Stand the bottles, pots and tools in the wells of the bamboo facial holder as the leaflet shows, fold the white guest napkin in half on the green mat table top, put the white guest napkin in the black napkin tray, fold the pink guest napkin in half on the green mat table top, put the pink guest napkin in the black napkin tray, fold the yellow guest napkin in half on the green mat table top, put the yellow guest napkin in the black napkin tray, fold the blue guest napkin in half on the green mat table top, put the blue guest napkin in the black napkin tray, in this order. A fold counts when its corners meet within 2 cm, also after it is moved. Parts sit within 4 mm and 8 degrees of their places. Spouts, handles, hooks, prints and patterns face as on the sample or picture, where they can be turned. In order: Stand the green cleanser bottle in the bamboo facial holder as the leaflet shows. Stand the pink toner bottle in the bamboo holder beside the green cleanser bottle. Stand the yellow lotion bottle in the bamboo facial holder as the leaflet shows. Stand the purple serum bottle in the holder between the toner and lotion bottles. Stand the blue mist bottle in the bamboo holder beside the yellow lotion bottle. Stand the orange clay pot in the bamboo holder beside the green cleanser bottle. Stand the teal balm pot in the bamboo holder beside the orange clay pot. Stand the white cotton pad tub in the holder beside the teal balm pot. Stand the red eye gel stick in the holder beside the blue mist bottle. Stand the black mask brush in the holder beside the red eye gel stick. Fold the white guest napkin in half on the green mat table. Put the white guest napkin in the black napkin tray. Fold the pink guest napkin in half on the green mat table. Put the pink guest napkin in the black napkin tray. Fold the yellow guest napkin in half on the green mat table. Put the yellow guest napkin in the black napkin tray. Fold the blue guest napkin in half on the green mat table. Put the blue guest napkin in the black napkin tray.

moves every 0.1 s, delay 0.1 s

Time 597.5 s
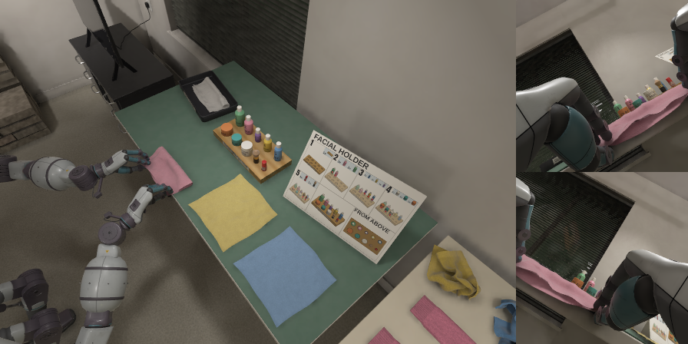C553 R403760428558552562536415538000t520549654i528566655m505566656e355784272 L374761465576553538453585476005t522463653i530439654m506436655e210771469

hold
Lt502481494m501508496
hold
Lt504480494
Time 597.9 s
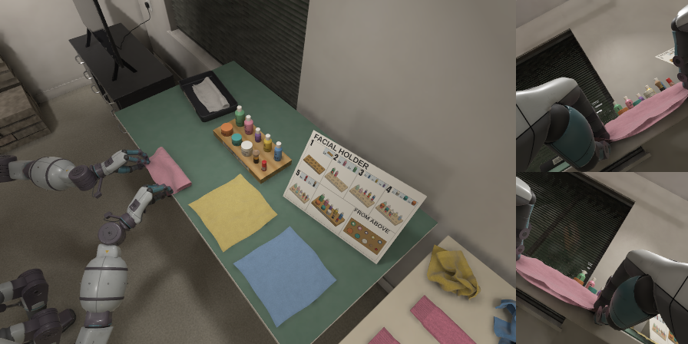C553 R402760428558552562536415538000t520549654i528566655m504566656e355784272 L374761465576553538453585476000t520457652i526439654m506438654e210771469

Lm500508496
hold
R501497501 L501499501
R501488502498500501500 L502490502499500502500t504480493
R503476504497500503500e522482508 L505478503498500504500m501508497e510481516
R507465506495500505500e532473513 L508465505497500506500e517471523
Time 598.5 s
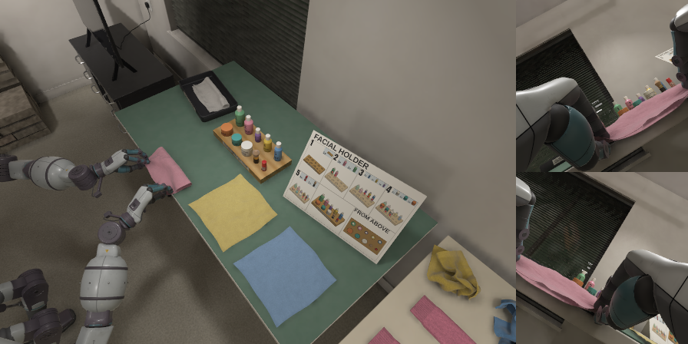C553 R403757429558554561537416539000t520550654i528566655m505564655e359781273 L375758466575554538451584475000t520457652i526439654m505440653e212767472

R510460508494500506500e536468517 L510459506496500507500t504479493e522466526
R512458509493500506500t504528489e536466520 L512458508496500508500e524465525
R513459510493500506500e534465522 L513459510495500508500e526464523
R515459512493500506500e532464524 L515460512495500508500e527464521
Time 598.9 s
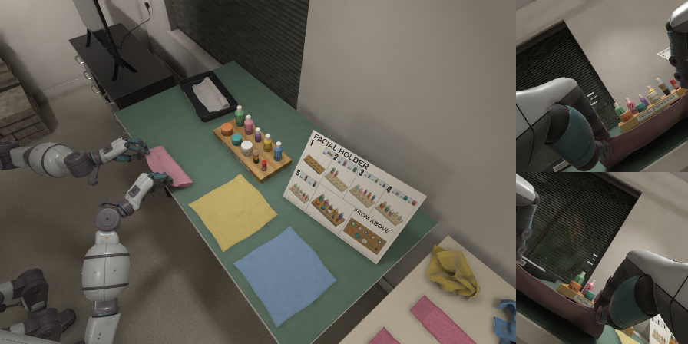C553 R407742432554563557543422546000t520550654i528566655m505563655e373767281 L379743468569563535444577471000t520457652i526439654m505441653e221754481

R519462514493500507500e529464526 L518461515495500509500
R523465517493500507500e526464529 L522464517495500509500
R525470518492500507500e523465530 L525469518495501509500
R525475519493500507500e519469529 L525476518495501509500
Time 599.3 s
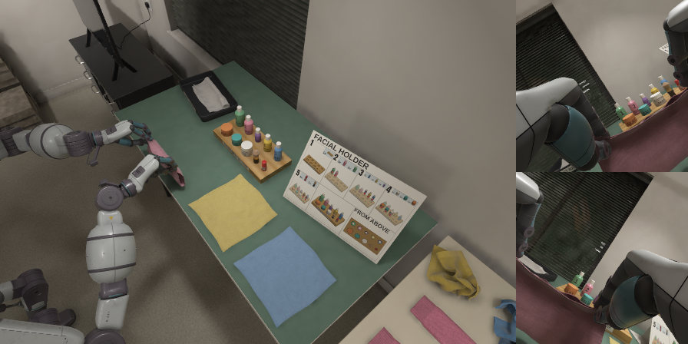C553 R414727438547573550550431553000t520550654i528567655m505563655e384753292 L387728474561573531435568466000t520457652i526439654m505441653e234740487

R522480517494500506500i501481492 L522480517496500508500
R517486513495500504500 L517485513497500506500
R511491508497500503500 L511491508498500503500
R505495503m502491496 L505495504499500501500
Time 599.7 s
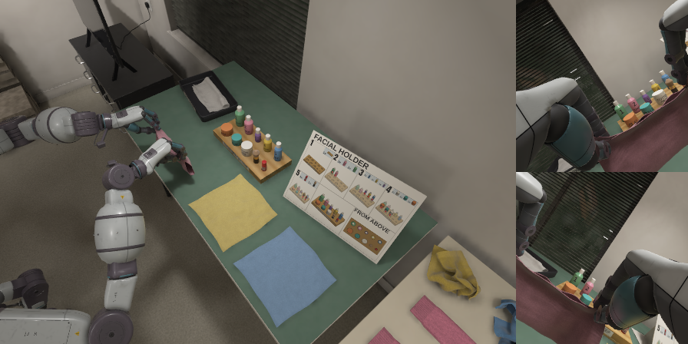C553 R422720444541580544555440558000t521551654i529566656m505563654e389745301 L395721480553581527428559464000t520457652i526439654m505441653e243732489

hold
R500500500
hold
hold
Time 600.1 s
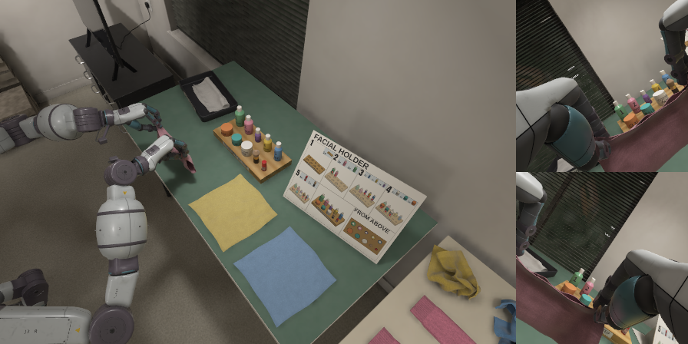C553 R423719444540581543556441558000t521550654i529566655m506563655e389744301 L395721481552581526428558463000t520457652i526439654m505441653e243732489

hold
hold
hold
hold
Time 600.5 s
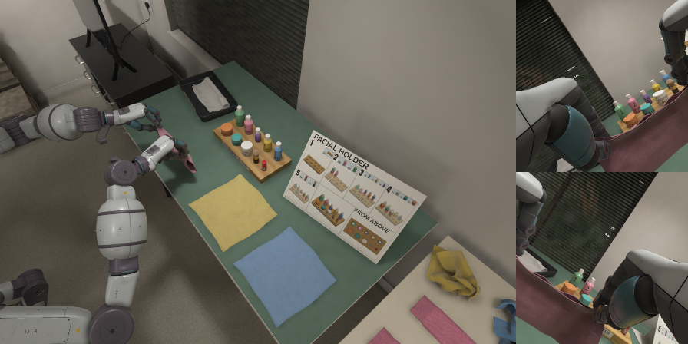C553 R423719444540580543555441558000t521550654i529566655m506563655e389744301 L395721481552581526428559463000t520457652i526439654m505441653e243732489

hold
hold
hold
hold
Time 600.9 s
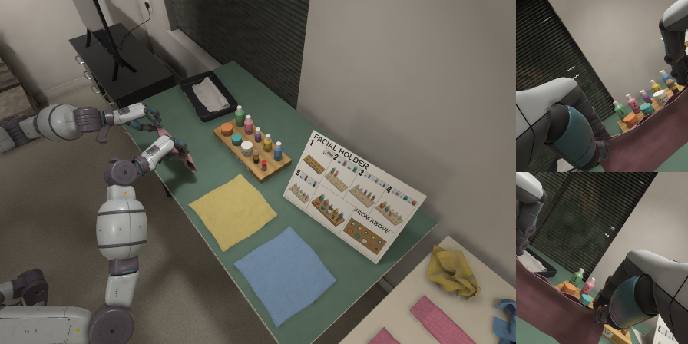C553 R423719444540580543555441558000t521550654i529566655m506563655e389744301 L395721481552581526428559463000t520457652i526439654m505441653e243732489

hold
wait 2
B501502500
B503506500
B505510500
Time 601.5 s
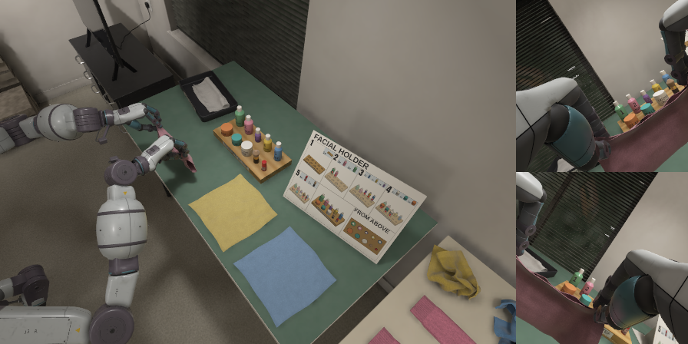C553 R423719444540580544555441558000t521550654i529566655m506563655e389744301 L395721481552581526428559463000t520457652i526439654m505441653e243732489

B508514500
B510518500
L500501501 B512522500
B514525500
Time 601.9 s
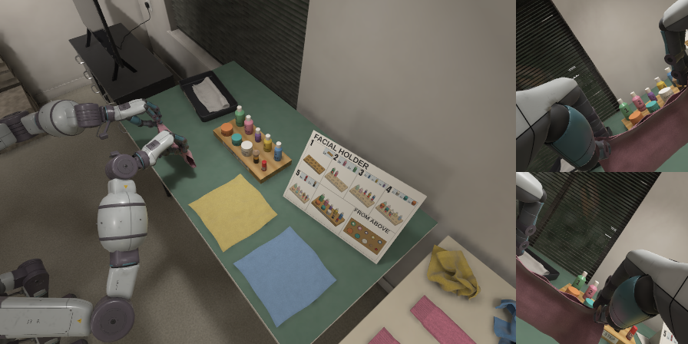C553 R422720453540580544555441558000t521550654i529566655m506563655e388744310 L394721489552581526428559463000t520457652i526439654m505441653e242732498

B516528500
B517531500
B519534500
B520537499
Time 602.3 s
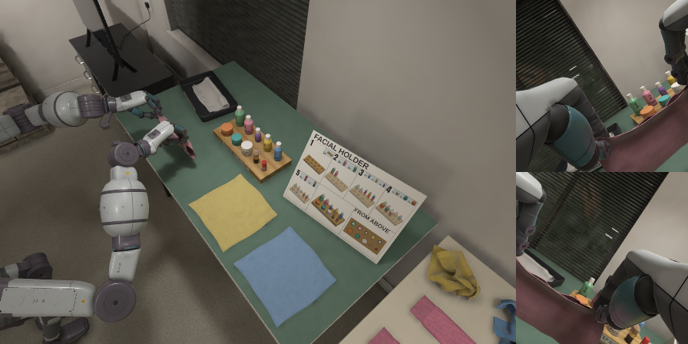C553 R420720465540580543555441558000t521550654i529566655m506563655e386744320 L392721501552581526428559463000t520457652i526439654m505442653e241732508

B521539499
B521540500
B522540500
B523541500
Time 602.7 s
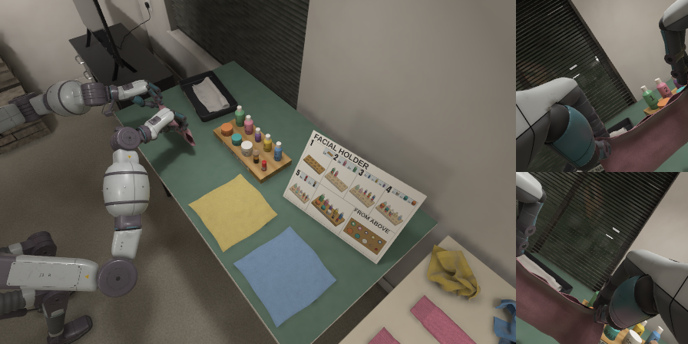C553 R417719485541580543556441558000t521550654i529566655m506563655e383744342 L389721521552581526428559463000t520457652i526439654m505442653e237732530

B523541500
B522541500
B522540500
B521539500
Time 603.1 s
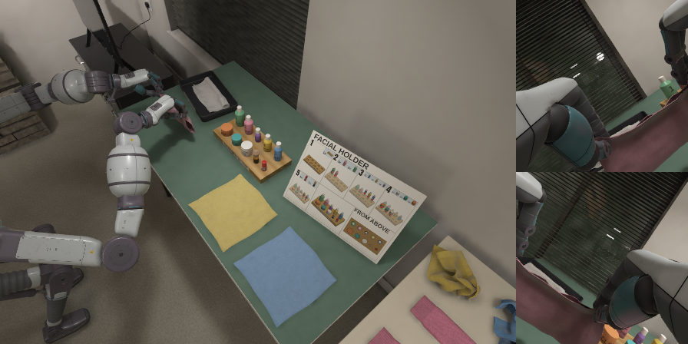C553 R415720504541581543556441558000t521550654i529566655m506563655e380744360 L387721540552581526428559463000t520457652i526439654m505442653e235732548

B521537500
B519535500
B518533500
B516530500
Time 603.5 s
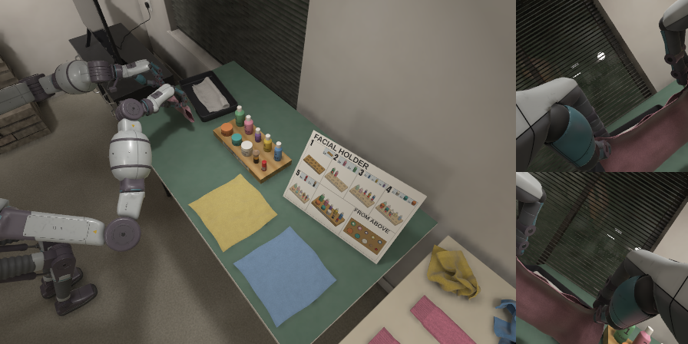C553 R412720520541581543556441558000t521550654i529566655m506563655e378744377 L384721557552581526428558463000t520457652i526439654m505442653e232732565

B515527499
B513523499
B511520500
B509516500
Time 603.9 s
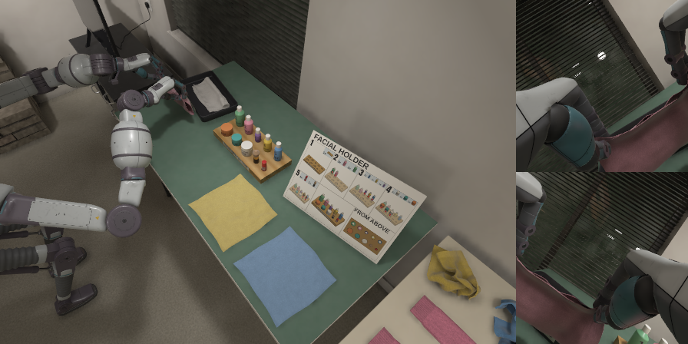C553 R411720530541581543556441558000t521550654i529566655m506563655e376744386 L383721567552581526428559463000t520457652i526439654m505442653e231732574

B507512500
B505508500
hold
hold
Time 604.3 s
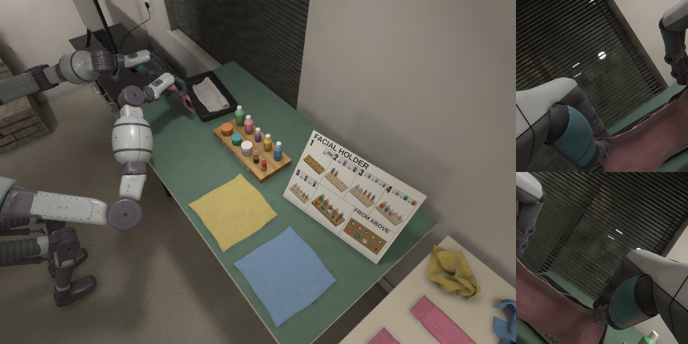C553 R410720535541581543556441558000t521550654i529566655m506563655e376744392 L383721572552581526428558463000t520457652i526439654m505442653e230732580

hold
hold
hold
hold
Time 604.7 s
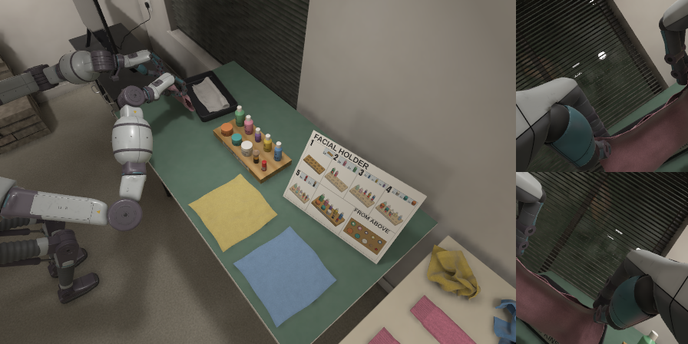C553 R410719535541580543556441558000t521550654i529566655m506563655e376744392 L383721571552581526428559464000t520457652i526439654m505442653e231732580

R508500506500501500500 L509500506500501500500
R517499511499502500500 L518499513500502501500
R527500518499503501500 L529500521499503501500
R532500523499503501500 L536500525499503501500e525489497
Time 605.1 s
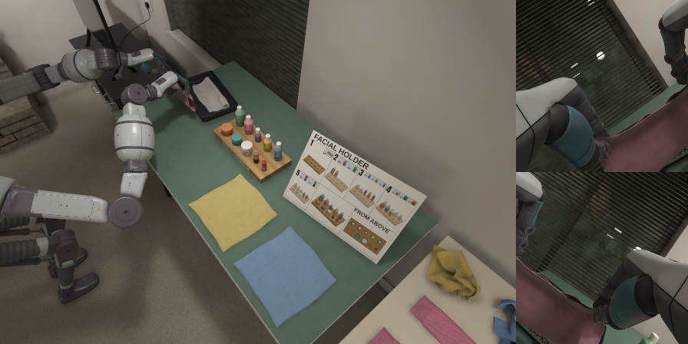C553 R416719539541581542557442557000t521550654i529566655m506563655e376743397 L389721576552582525426558465000t520457652i526439654m505442653e235730579

R535499525499503501500 L540500527499503501500e529486496
R536498525499504501500 L540498527500504501500
R536498524499504501500e501485529 L540498528500504501500
R536499525500504500500e500484529 L539499528500504501500
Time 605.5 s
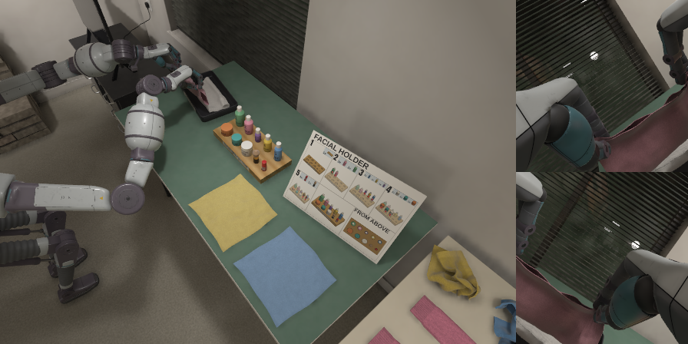C553 R431719549541583538561444556000t521550654i529566656m506563655e376738409 L405721587551583521423555468000t520457652i526439654m505442653e247724577

R536500525500504500500e499484529 L540501528499503501500
R535504524499503501500 L539502527499503501500
R531510520498502502500 L535510523499502502500
R525516516498501502500 L529516518499501502500
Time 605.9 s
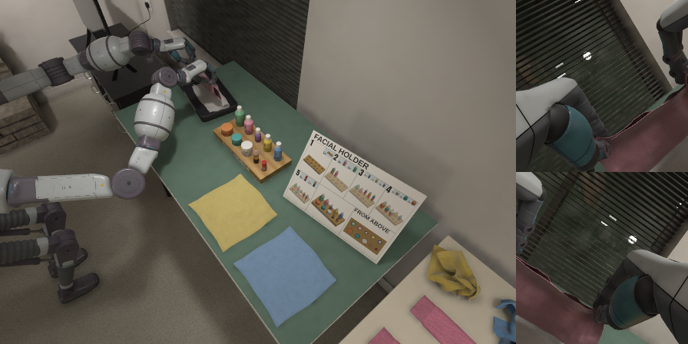C553 R445721558541585534565447554000t521550654i529566656m506563655e376731420 L421722597550585518420553471000t520457652i526439654m505442653e262717572

R517517511498501502500 L521519512499500503500
R512515507 L513516508
R505508504500500501500 L506508504500500501500
R501503501500500500500 L501504501
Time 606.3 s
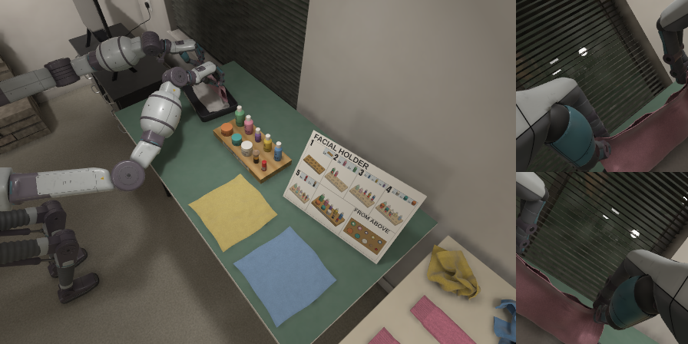C553 R450727561539586532566449555000t521550654i529567656m506563655e375730425 L427728601547587516418550471000t520457652i526439654m505442653e268716569

R500499499
hold
hold
hold
hold
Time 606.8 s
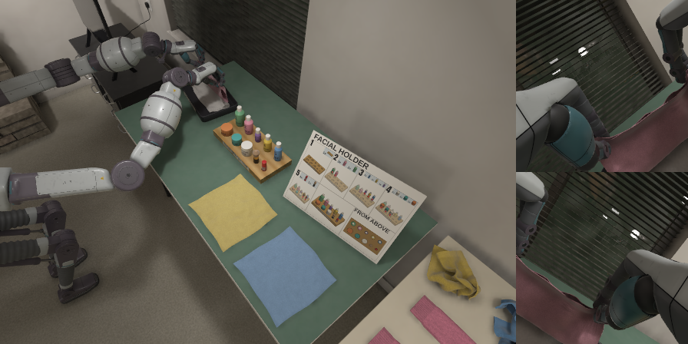C553 R450727561539586532566449555000t521550654i529567656m506563655e374731425 L427729601547587516418550471000t520457652i526439654m505442653e269716568

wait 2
R499507499499500501500 L499506499500500502500
R497514498498500503500 L497514498499500503500e498500501
R494522496496500505500 L494522496498500505500
R491525494495500506500 L491525495497500507500
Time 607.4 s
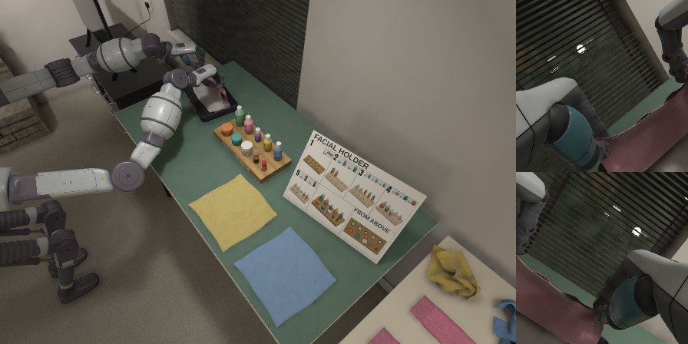C553 R449732560536588530568453556000t521551654i529567656m506563655e374732425 L426733600543589516417546470000t520457652i526439654m505442653e268717569

R488527493494500507500e500505496 L489526492497500509500
R487526492494500507500e501503496 L487526492497500509500
R486524492494500507500 L486525491496500509500
R484524492494500507500 L485524491496500509500
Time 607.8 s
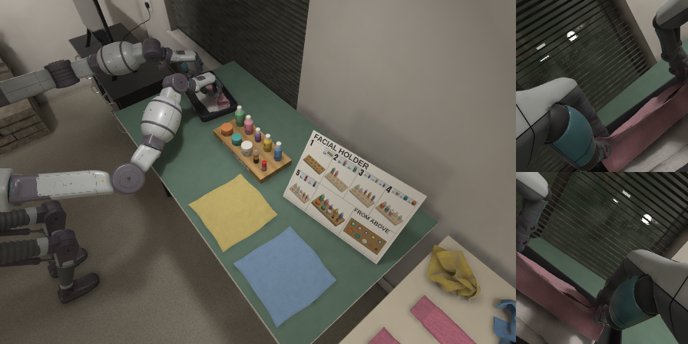C553 R443743557527593523572464559000t521551654i529567656m506563655e374734423 L420744597532594512412535468000t520457652i526439654m505442653e266719569

R485523493494500507500 L486522491497500508500
R487521493495500506500 L487520493498500507500
R490515494496500505500 L490515495498500506500
R492510496497500504500 L493511496498500505500
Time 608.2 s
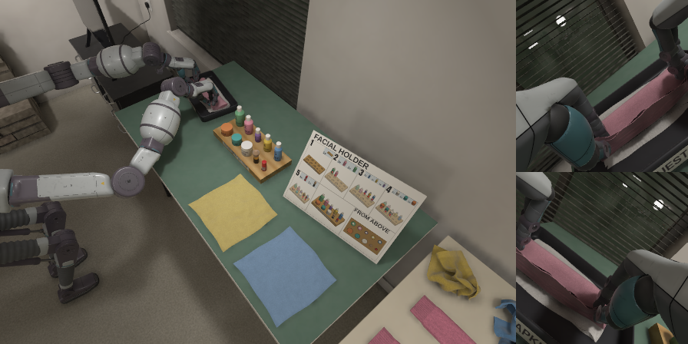C553 R438751554520596517574473561000t521551654i529567656m506563655e373737422 L415752594524597509409526467000t520457652i526439654m505442653e265721570

R496505498 L496506497
hold
hold
R500500500
hold
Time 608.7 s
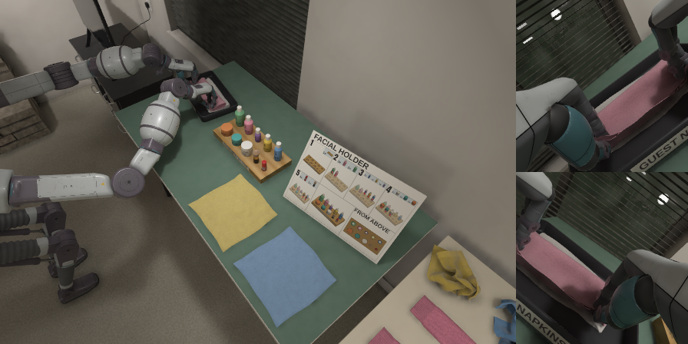C553 R436753553518597515575477562000t521551654i529567656m506563655e373737422 L413754593521598508408522467000t520457652i526439654m505442653e264721570

hold
hold
L500499500
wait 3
Rt503526489i500482492
Rt502516493i500490495m500498497 Lt503486496i503508496m501497499
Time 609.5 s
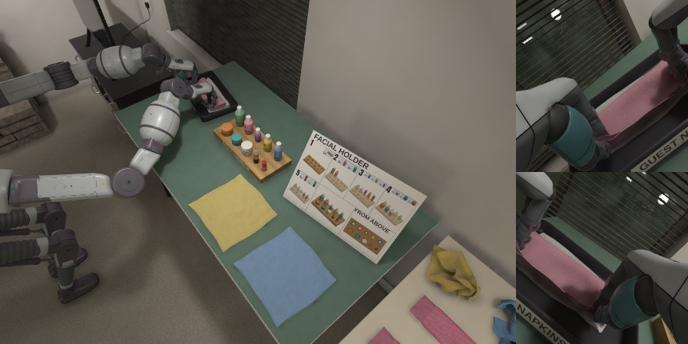C553 R436753553518597515575477562000t521551654i529567656m506563655e373738422 L413754593521598508408522467000t520457652i526439654m505442653e264721570

Rt500497498i500507499m500511499 Lt502499499i503492500m500485501
Rt499483500i499518501m500518500 Lt501509501i503480501m500475502
Rt500480500i499516499m500519500 Lt500513502i502479500m500479501
Lt500512502
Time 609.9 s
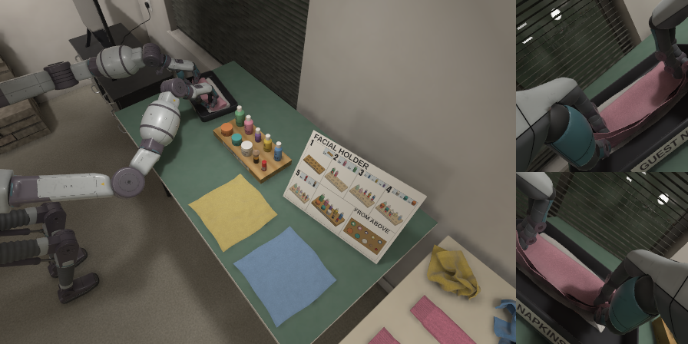C553 R436753553518597515575477562004t522548653i530573655m506572654e373738422 L413754593521598508408522467006t522457651i529432654m505429654e264721570

Rt500493500i500503499m500505500 Lt500505501i501494500
Rt500499500
Ri500499500 Li500501500
Ri500499500
L500500499
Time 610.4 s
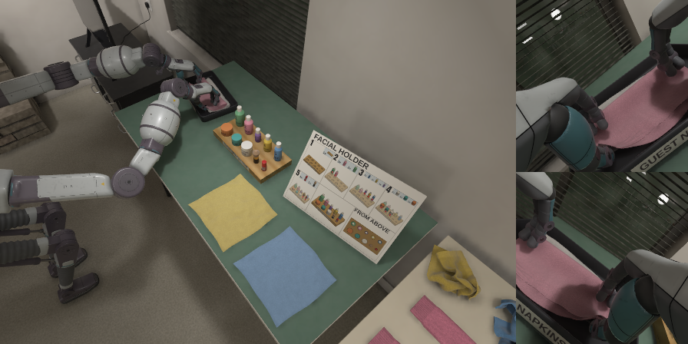C553 R436753553518597515575477562031t522533653i530584654m506584654e373737422 L413754593521598508408522467031t521468653i530416655m506416654e264721570

R499499500
R499499499 L499499499
R498498499 L498498499
R498498499 L498497499
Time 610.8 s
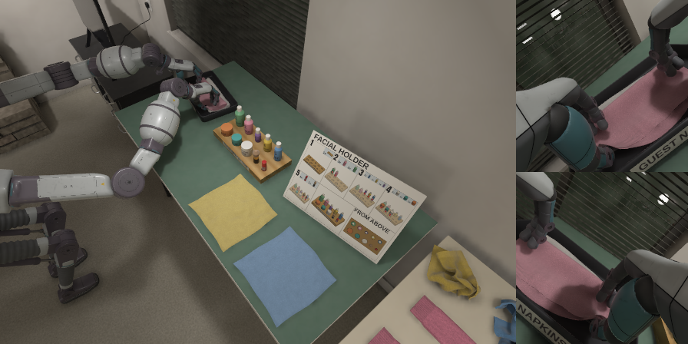C553 R436752553518597515575477562031t522533653i530583654m506584654e373738422 L413753592521598508408522467031t521468653i530417655m506416654e264721570

R498497499 L499497499
R499496498 L499496499e498496502
R499496499 L498496499e497495503
R499495499 L498495499
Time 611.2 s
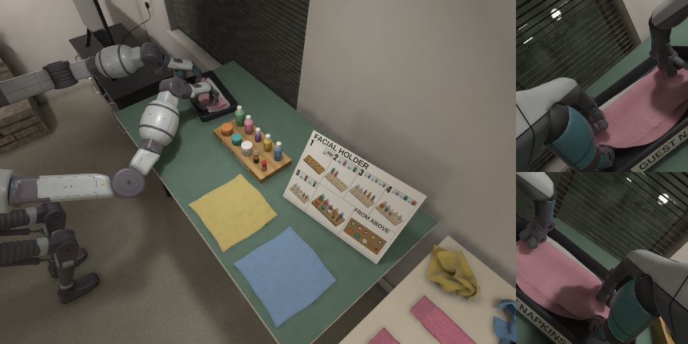C553 R435751552518597515575477562031t522533653i530583654m506584654e373737421 L412752592521598508408522467031t521468653i530417655m506416654e263720571

R498495499 L498495499
R498495499 L498495499
hold
hold
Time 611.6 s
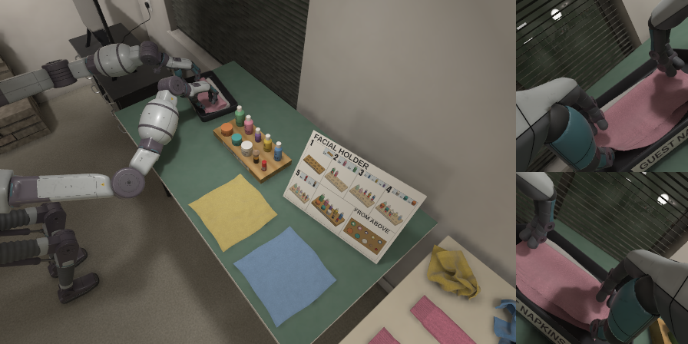C553 R434749552518597515575477562031t522533653i530583654m506584654e373737421 L412750591521598508408522467031t521468653i530417655m506416654e263719571

hold
hold
R496494497 L496494498
R490487494 L491487495
R485479491 L485479491
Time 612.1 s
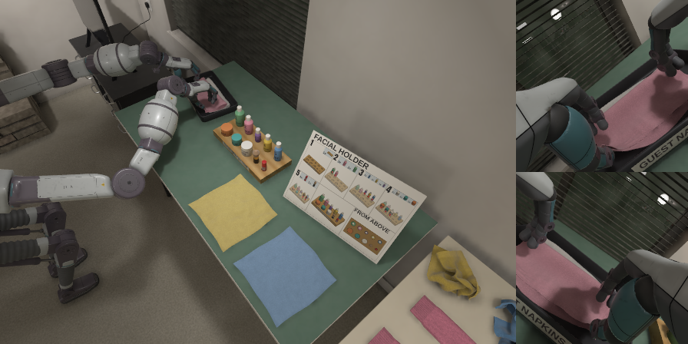C553 R433748552518597515575477562031t522533653i530583654m506584654e373737421 L411749591521598508408522467031t521468653i530417655m506416654e262719572

R482475490500500499500e506494490 L482475488500500499500
R480473489 L480473488
R480473489501500499500 L480473489500500499500
R482475490 L482474490500500499500
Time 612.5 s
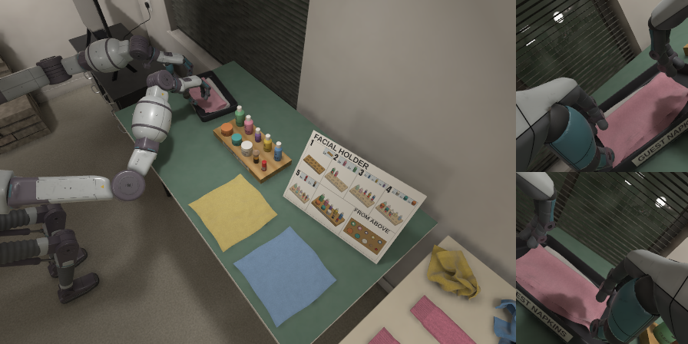C553 R425736547519597516575475562031t522533653i530583654m506584654e376735416 L402738586522597508409524467031t521468653i530417655m506416654e254717576

R485478490 L485477491500501499500e485491508
R488482493500499499500 L488483493500501499500
R491488495 L491488495
R495494498500500500500 L495494497
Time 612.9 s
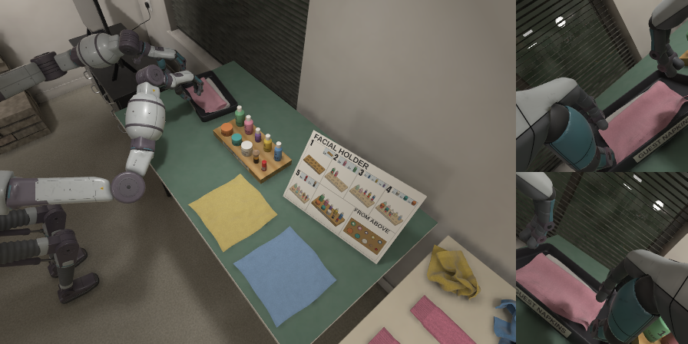C553 R420729544521596517574473562031t522533653i530583654m506584654e377734414 L397730583524597509409526467031t521468653i530417655m506416654e249714579

L499497499500500500500
hold
R500501500
hold
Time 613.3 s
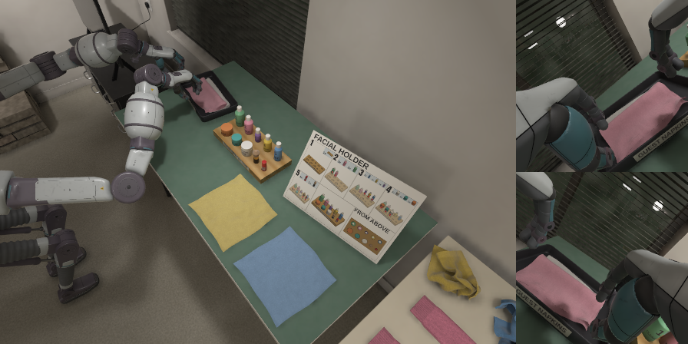C553 R419728544520596517574473562031t522533653i530583654m506584654e377734414 L397729583524597509409526467031t521468653i530417655m506416654e249714579

B499499500
B499497500
B498494500
B498491500
B497489500
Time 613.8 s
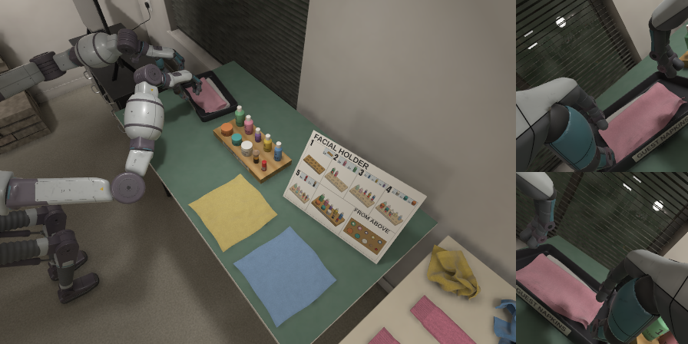C553 R419728543520596517574473562031t522533653i530583654m506584654e377734413 L397729582524597508409526467031t521468653i530417655m506416654e249714578

B496487500
B495485500
B495483500
B495481500
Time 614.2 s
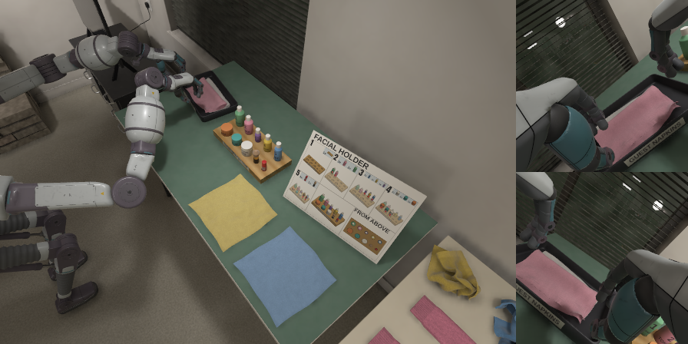C553 R422728537520596517574474562031t522533653i530583654m506584654e380734406 L399729576524597508409526467031t521468653i530417655m506416654e252714571

B494478500
B493476500
B492474500
B492472500
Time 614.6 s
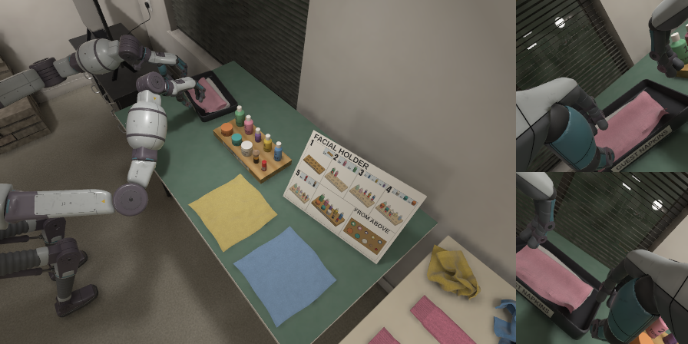C553 R425728529520596517574474562031t522533653i530583654m506584654e382734400 L402730569524597508409525467031t521468653i530417655m506416654e254714565

B491470500
B491469500
B490467500
B490466500
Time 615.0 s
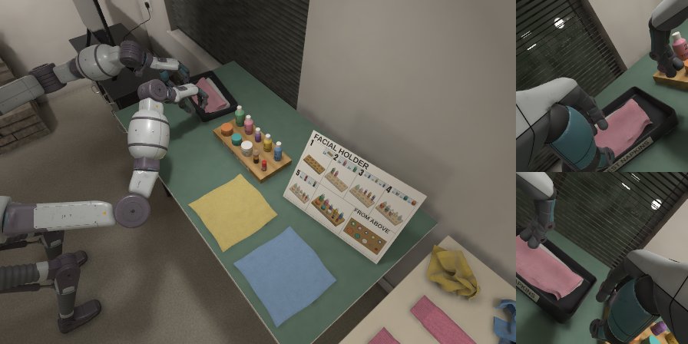C553 R429728518520596517574474562031t522533653i530583654m506584654e387734388 L406730557524597508409526467031t521468653i530417655m506416654e259714553

B490464500
B489463500
B489461501
B488460501
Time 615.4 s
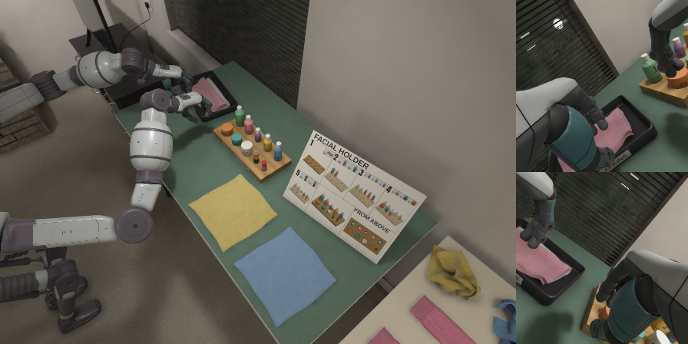C553 R435728502520596517574474562031t522533653i530583654m506584654e393734370 L412730541524597508409525467031t521468653i530417655m506416654e265714535

B488459500
B488459500
B488458500
B488458500
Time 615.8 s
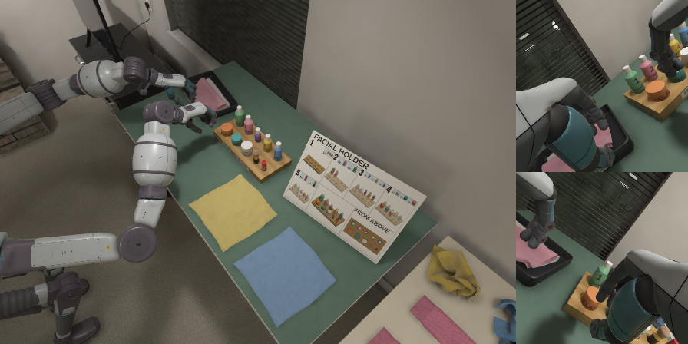C553 R440728488520596517574473562031t522533653i530583654m506584654e398734358 L418729527524597509409526467031t521468653i530417655m506416654e270714523

B487457500
B487457500
B487457500
B488457500
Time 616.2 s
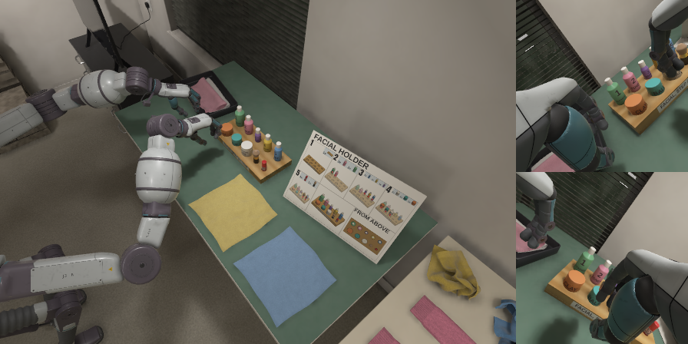C553 R447728469520596517574473562031t522533653i530583654m506584654e406734337 L425729508524597509409526467031t521468653i530417655m506416654e278714502

B488457500
B487457500
B487457500
B488457500
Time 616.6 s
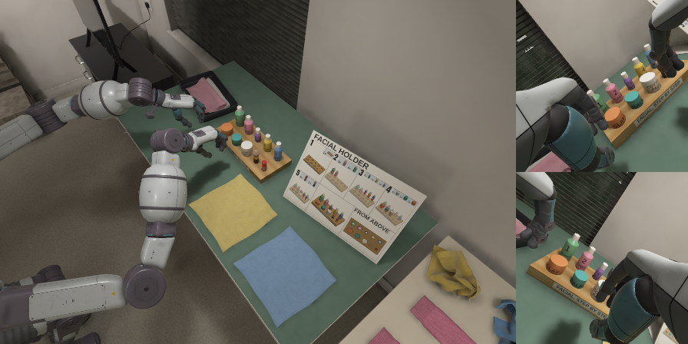C553 R454729452520596517574474562031t522533653i530583654m506584654e412734320 L431730491524597508409525467031t521468653i530417655m506416654e284714485

B488458501
B488460500
B488461500
B489462500
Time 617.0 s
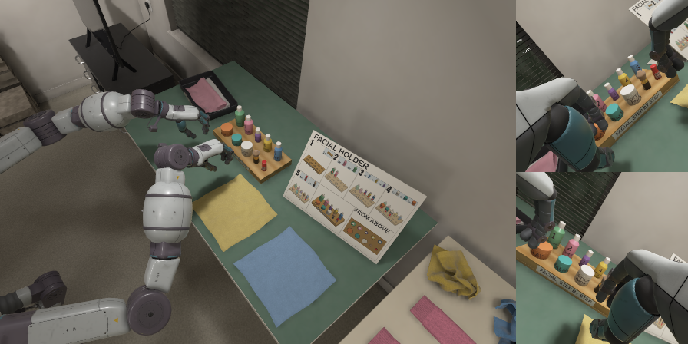C553 R460728435520596517574474562031t522533653i530583654m506584654e419734304 L437730475524597509409525467031t521468653i530417655m506416654e290714469

B489462501
B489463500
B490465500
B491467500
